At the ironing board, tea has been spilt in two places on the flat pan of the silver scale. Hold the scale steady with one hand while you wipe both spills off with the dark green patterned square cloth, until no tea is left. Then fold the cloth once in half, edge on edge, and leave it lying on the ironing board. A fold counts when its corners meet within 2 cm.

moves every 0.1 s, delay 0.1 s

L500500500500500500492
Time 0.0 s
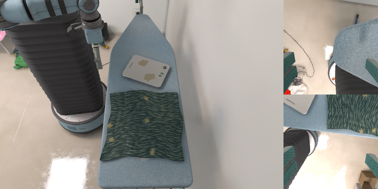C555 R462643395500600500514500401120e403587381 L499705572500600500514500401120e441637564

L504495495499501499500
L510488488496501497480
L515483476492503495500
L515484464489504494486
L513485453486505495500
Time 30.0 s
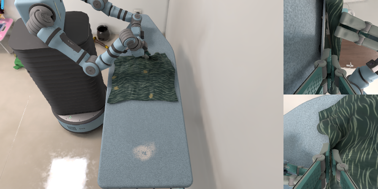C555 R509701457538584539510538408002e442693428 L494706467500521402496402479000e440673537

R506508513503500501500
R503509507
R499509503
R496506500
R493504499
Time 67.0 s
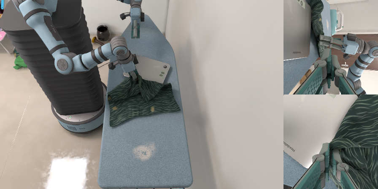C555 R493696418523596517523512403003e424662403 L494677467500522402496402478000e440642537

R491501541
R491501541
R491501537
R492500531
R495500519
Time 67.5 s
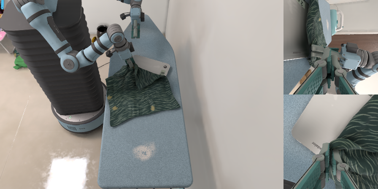C555 R488697438523596517524512404003e424671415 L494677467500522402496402478000e440642537

hold
hold
R500500500501500500500
hold
hold
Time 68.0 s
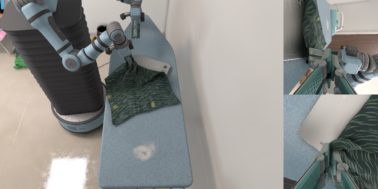C555 R487697441522596518524513404003e425673419 L494677467500522402496402478000e440642537

R500505500
R500511500500500500511
R500512500
R500508500500499500532
hold
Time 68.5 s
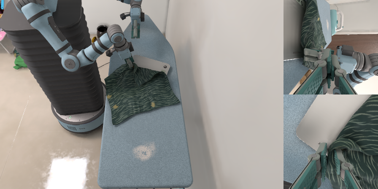C555 R487701441522596519524513404017e423674419 L494677467500522402496402478000e440642537

hold
hold
R500500500500501500525
hold
R500500500500500500500
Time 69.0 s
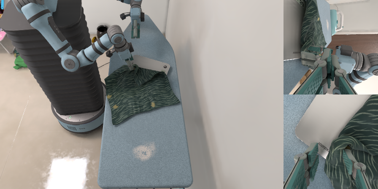C555 R487701441522596518524513404055e423675419 L494677467500522402496402478000e440642537

hold
R499498500500500500505
R499488499501500499500
R500476497
R500468493502500498500
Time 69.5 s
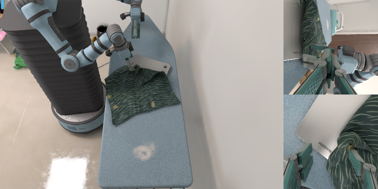C555 R487698441523595519524513404070e423674418 L494677467500522402496402478000e440642537

R501465490502500498500
R502467487502500498500
R502472487502499498500
R501483491
R500493496501500500500
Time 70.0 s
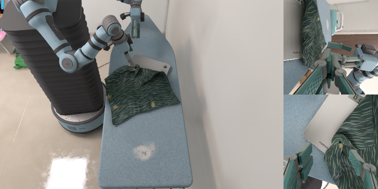C555 R488682435526594522525515404070e427665409 L494677467500522402496402478000e440642537

hold
hold
R507501486500500500495
R514503471500500500488
R519504459
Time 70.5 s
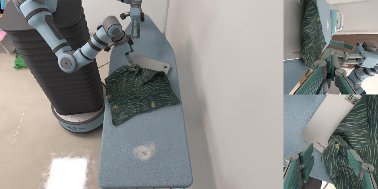C555 R490682431526594523525516405060e427663406 L494677468500522402496402478000e440642537

R521504454499500499493
R522505453499500499500
R521507454499502499496
R520511457498508498500
R519516458496515496496
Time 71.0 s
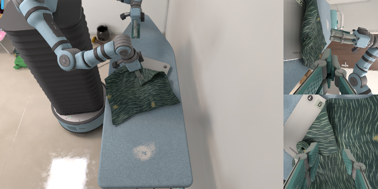C555 R501685408526594524524518404047e430654401 L494677467500522402496403478000e440642537

R518519461495518495500
R517521462495519495500
R515522468496517496500
R512524474496515497500
R507524485497509497500
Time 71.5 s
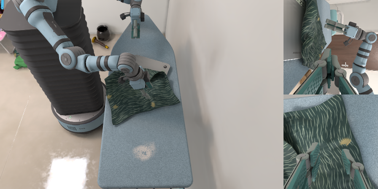C555 R510696390536593511496513401042e432653402 L494677467500522402496403478000e440642537

R504525492498504498497
R501523498
R500519499
R500512500
hold
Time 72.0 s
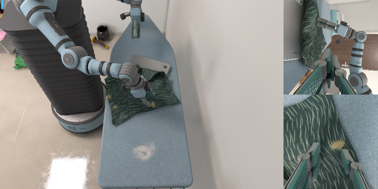C555 R511707387538592507491511401039e433655405 L494677467500522402496403478000e440642537

hold
hold
hold
hold
hold
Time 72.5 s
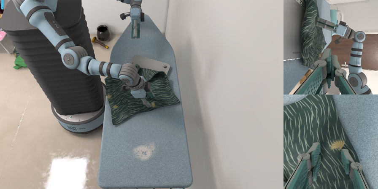C555 R511708387538592506491511401039e433655405 L494677467500522402496402478000e440642537

R499501500
hold
R500501500
R500501500
R500502501
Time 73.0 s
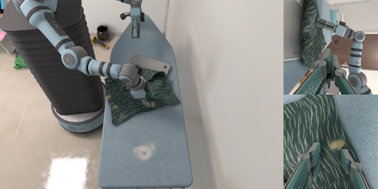C555 R511708387538592506491511401039e433655405 L494677467500522402496402478000e440642537

R499502498
R499501494499502500500
R498501487499505499500
R497502480500507498500
R496502476500507498500
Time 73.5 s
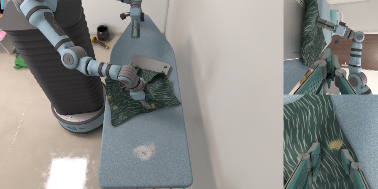C555 R511708384540592505487511401040e433655404 L494677468500522402496402478000e440642537

R496501475499508498500
R497501475499508497500
R497502475499508497500
R497502475499508498500
R497501476499508498500
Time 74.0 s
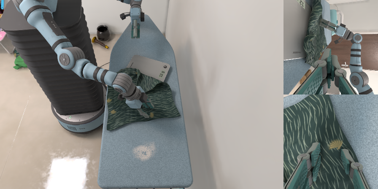C555 R509708372544590500474512404040e431652401 L494676467500522402496402478000e440642537

R497501476498508498500
R497501475498509498500
R498501478498508498500
R498502482499506498500
R499502488499504499500
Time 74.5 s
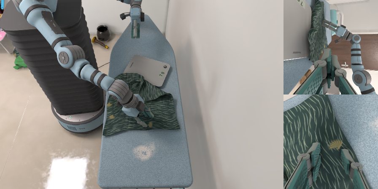C555 R508708360547588492462513409040e432649399 L494677467500522402496402478000e440642537

hold
hold
hold
hold
R500492502
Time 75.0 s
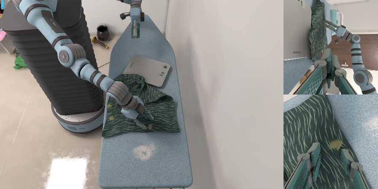C555 R507708359547588491459513409040e433647399 L494676467500522402496402478000e440642537

R500481505
R500475512500501501500
R499475521501503503497
R499479531502507506500
R499484538504510509500
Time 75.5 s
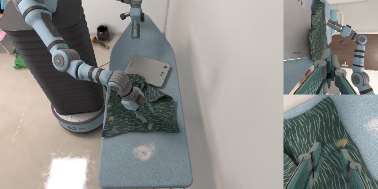C555 R507699364544589489456511411036e428650396 L494677467500522402496403478000e440642537

R499488542505512510500
R499491542505512510500
R498497538504509508500
R499502534503506505497
R499508528
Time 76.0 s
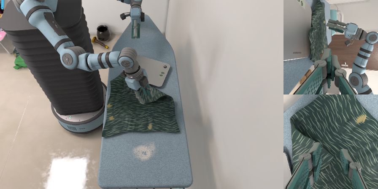C555 R506695385528595488438508422035e433655405 L494677467500522402496402478000e440642537

R499510523
R499507513500500501500
R500503505
hold
hold
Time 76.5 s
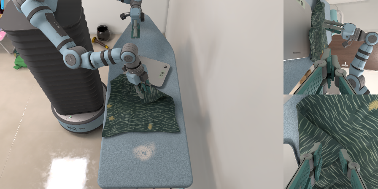C555 R506698391526596488437507423033e433658408 L494677467500522402496402478000e440642537

hold
hold
R500505501
R500511502
R501516502501500500500
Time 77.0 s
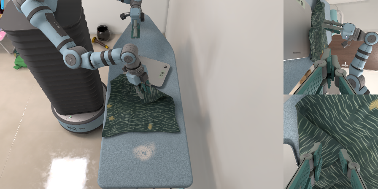C555 R506699392526596488437508423033e433658408 L494677467500522402496402478000e440642537

R501517502
R501516502
R501514502500500499500
R500507502
hold
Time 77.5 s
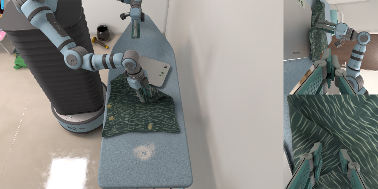C555 R507707392527596489437509423033e433661410 L494677467500522402496402478000e440642537

hold
R500500500
hold
hold
hold
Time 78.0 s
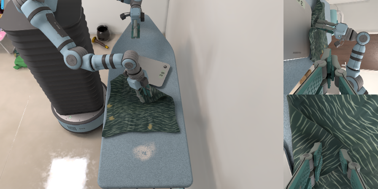C555 R507707393527596489437509423033e433661410 L494677467500522402496402478000e440642537

hold
R499501501
hold
hold
R500500500501500500492
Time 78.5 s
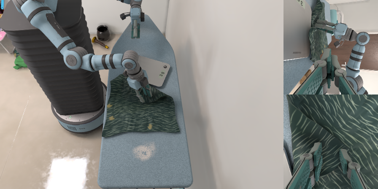C555 R506708393527596489437509423033e432661410 L494677467500522402496402478000e440642537

hold
R500500500502500499483
R500500499502500498500
R499500499502500498491
hold
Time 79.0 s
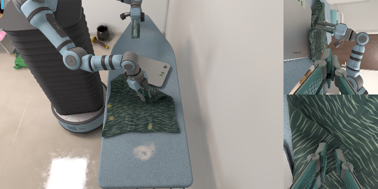C555 R506708393528596492437512423013e432661409 L494677467500522402496402478000e440642537

R500500500501500499500
hold
R500501501
hold
hold
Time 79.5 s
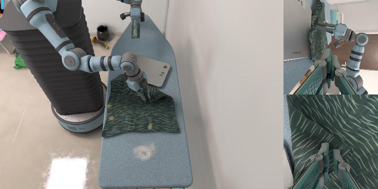C555 R506708393529595493438514423007e431661408 L494677467500522402496402478000e440642537

R500500500
hold
hold
hold
R500501500
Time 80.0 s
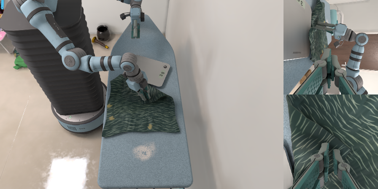C555 R506708393529595493438514423007e431661408 L494677467500522402496402478000e440642537

hold
R500500500
hold
R500500500
hold
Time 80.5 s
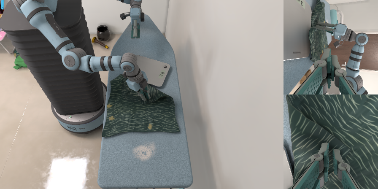C555 R506708393529595493438514423007e431661408 L494677467500522402496402478000e440642537

hold
hold
hold
hold
hold
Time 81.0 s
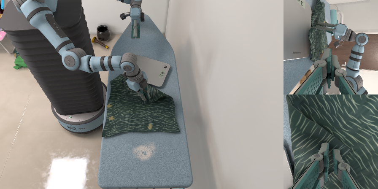C555 R506708393529595493438514423007e431661408 L494677467500522402496402478000e440642537

R500501500
hold
R500500500
hold
hold
